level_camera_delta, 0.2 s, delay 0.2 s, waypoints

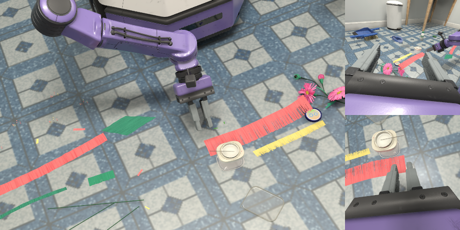R -24 1180 839, 21 73 -65, -95 0 -31, 20. L 351 964 1161, -31 7 -95, -94 9 32, 94. Camera 1244, -7 80 59, 100 9 0

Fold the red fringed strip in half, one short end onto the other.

R505533482500500500500 L500500500
